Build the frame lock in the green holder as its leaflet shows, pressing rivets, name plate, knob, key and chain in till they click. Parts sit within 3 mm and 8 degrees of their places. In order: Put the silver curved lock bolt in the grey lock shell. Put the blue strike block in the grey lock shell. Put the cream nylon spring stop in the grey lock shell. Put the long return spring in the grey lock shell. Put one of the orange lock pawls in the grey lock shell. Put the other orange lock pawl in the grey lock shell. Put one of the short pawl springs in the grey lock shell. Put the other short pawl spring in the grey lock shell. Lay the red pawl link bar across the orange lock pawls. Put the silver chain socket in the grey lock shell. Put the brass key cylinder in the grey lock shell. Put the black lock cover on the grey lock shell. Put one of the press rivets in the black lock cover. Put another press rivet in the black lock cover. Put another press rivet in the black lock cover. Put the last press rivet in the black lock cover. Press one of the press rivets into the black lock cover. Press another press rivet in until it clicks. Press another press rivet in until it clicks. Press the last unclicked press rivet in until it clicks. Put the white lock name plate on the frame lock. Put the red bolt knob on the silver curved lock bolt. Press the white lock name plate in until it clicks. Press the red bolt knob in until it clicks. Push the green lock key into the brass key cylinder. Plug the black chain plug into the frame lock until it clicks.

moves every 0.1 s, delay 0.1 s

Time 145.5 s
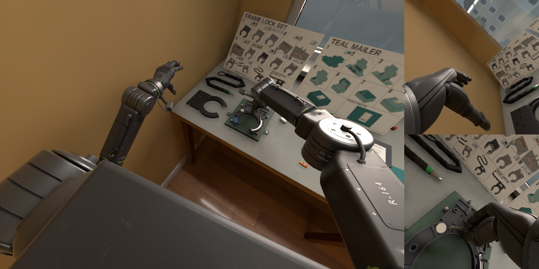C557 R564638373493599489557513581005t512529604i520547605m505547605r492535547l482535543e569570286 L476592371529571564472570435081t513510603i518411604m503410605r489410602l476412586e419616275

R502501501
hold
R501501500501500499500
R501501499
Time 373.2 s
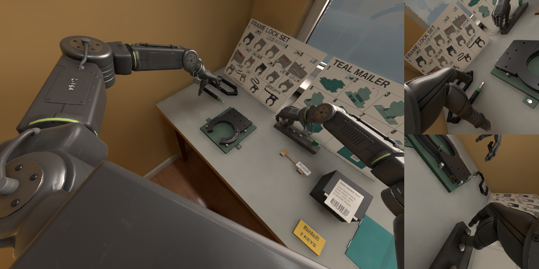C558 R595639355512597519432494573012t513522604i513556605m505536562r492534555l482533550e610578259 L511621388500600500410500456081t513511603i520411604m506410605r491467555l482467550e436553332

Rt499504500i500495500
Rt499504500i500495500
Rt499504500i500495500
Rt500504500i500495500
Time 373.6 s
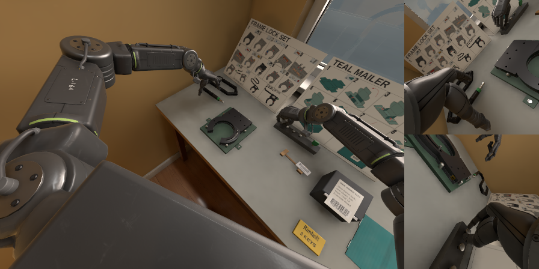C558 R595639355512597519432494573004t513527604i513551605m505536562r492534555l482533550e610578259 L511621388500600500410500456081t513511603i520411604m506410605r491467555l482467550e436553332

Rt500501500i500498500
Rt501504498i501495498m500500499r500500499l500500499
Rm500500498r500500498l500500498
Rt501507498i501494498m500500497
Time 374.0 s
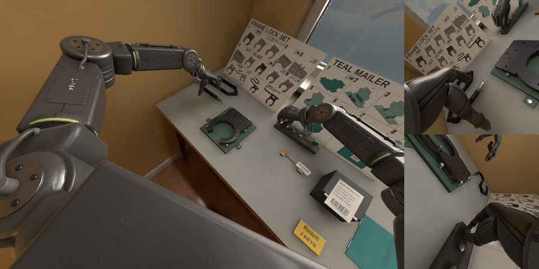C558 R595639355512597519432494573002t512528605i513549606m505536562r492534555l482533550e610577259 L511621388500600500410500456081t513511603i520411604m506410605r491467555l482467550e436553332

Rr500500498l501500498
Rm500500498r500500498
Rm500500498l500501499
hold
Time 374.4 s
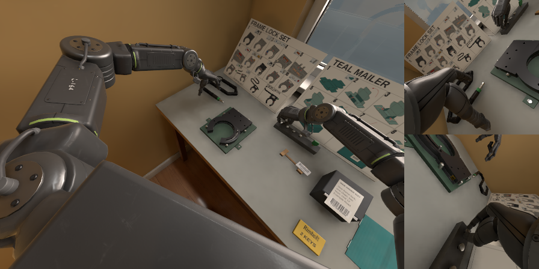C558 R595639355512597519432494573001t513529604i513548605m505537559r492534552l482533547e610577259 L511621388500600500410500456081t513511603i520411604m506410605r491467555l482467550e436553332

hold
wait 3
R500494499
R498487499e503491501
R492477499
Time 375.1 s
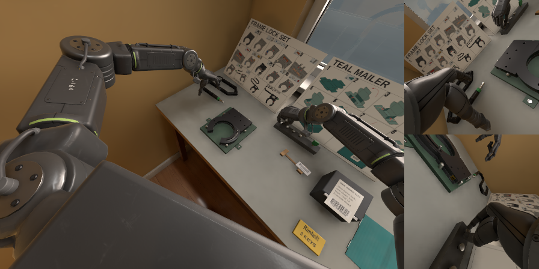C558 R595639355512597519432494573001t513529604i513548606m505537558r492534552l482534547e610577259 L511621388500600500410500456081t513511603i520411604m506410605r491467555l482467550e436553332

R482471499
R465474499
R448482500
R436490501
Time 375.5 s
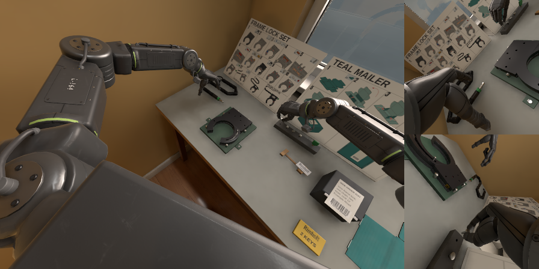C558 R590631355512597519432494573001t513529604i513548606m505537558r492534552l482534547e612572259 L511620388500600500410500456081t513511603i520411604m506410605r491467555l482467550e436553332

R431496501e485494520
R430497501501500501500
R429499500
R429499500
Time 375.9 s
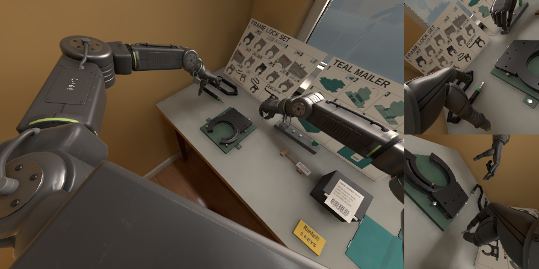C558 R568629356512597519432494573001t513529604i513548606m505537558r492534552l482534547e608570265 L511621388500600500410500456081t513511603i520411604m506410605r491467555l482467550e436553332

R429499500
R430499500
R431499500e464508525
R436500500e464507523
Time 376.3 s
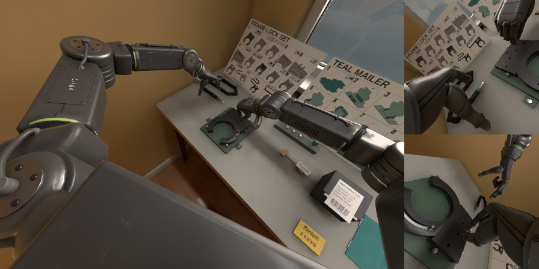C558 R544629356512597520432493573001t513529604i513548606m505537558r492534552l482534547e599572273 L511621388500600500410500456081t513511603i520411604m506410605r491467555l482467550e436553332

R442501500e465506520
R451503499
R461505499501500501500
R472505499
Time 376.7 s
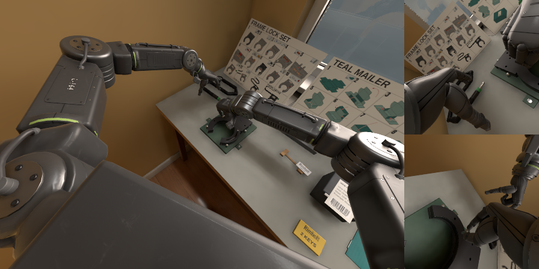C558 R524629357512597520432493573001t513529604i513548606m505537558r492534552l482534547e587574280 L511621388500600500410500456081t513511603i520411604m506410605r491467555l482467550e436553332

R481505499
hold
hold
hold
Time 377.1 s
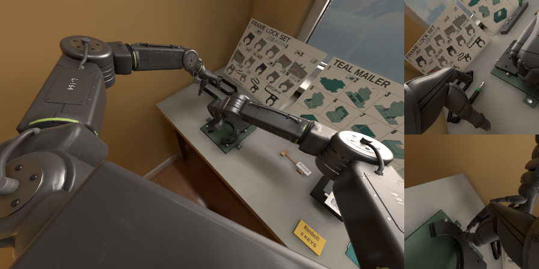C558 R516631357511597520432493573001t513529604i513548606m505537558r492534552l482534547e582576282 L511621388500600500410500456081t513511603i520411604m506410605r491467555l482467550e436553332

hold
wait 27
Rt501505499i501494498
hold
hold
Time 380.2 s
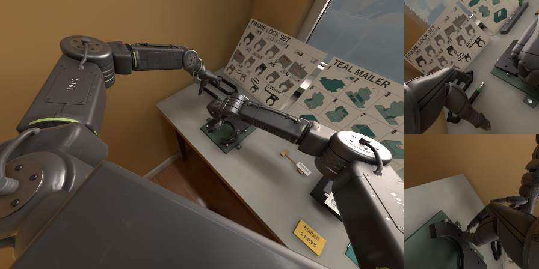C558 R516632357511597520432492573001t513528604i513548605m505537558r492534552l482534547e582576282 L511621388500600500410500456081t513511603i520411604m506410605r491467555l482467550e436553332

hold
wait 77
R500500498
R501502497
R502504497
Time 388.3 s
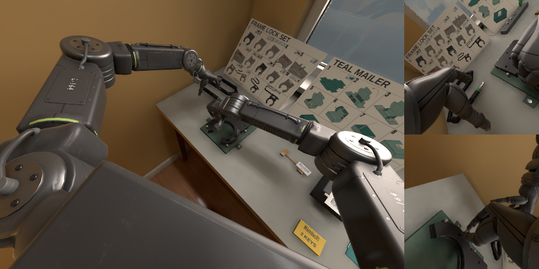C558 R516632357511597520432492573001t513528605i514548605m505537558r492534552l482534547e582576282 L511621388500600500410500456081t513511603i520411604m506410605r491467555l482467550e436553332

R503504498
R502504500
R501503501
R500503501
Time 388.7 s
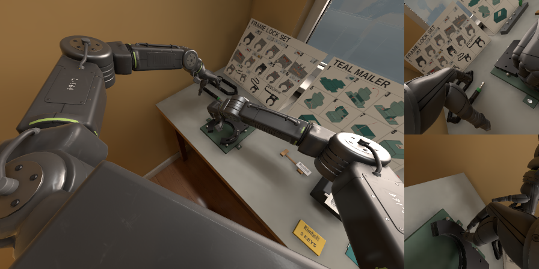C558 R516633357511597521432492573001t513528605i514548605m505537558r492534552l482534547e582577281 L511621388500600500410500456081t513511603i520411604m506410605r491467555l482467550e436553332

hold
hold
hold
hold
